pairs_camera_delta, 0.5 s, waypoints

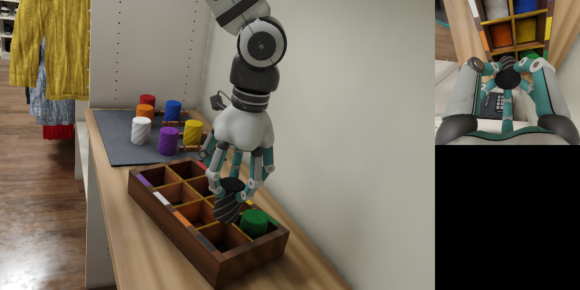R 26 70 670, -16 89 43, 89 32 -32, 43, tips 0 -29 146, 29 -9 146, 17 25 146, -17 24 146, -28 -9 146. Base. Camera 503, 16 -89 -42

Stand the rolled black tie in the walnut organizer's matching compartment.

position x=+0 y=+27 z=-7 rotation rx=-0.2 ry=+0.2 rz=+0.0 grip=-14 thumb thumb_x=+0 thumb_y=+7 thumb_z=-3 index index_x=-12 index_y=+3 index_z=-5 middle middle_x=-7 middle_y=-8 middle_z=-4 ring ring_x=+6 ring_y=-9 ring_z=-4 little little_x=+10 little_y=+4 little_z=-4 | base forward=+0 left=+0 turn_left=+0.0
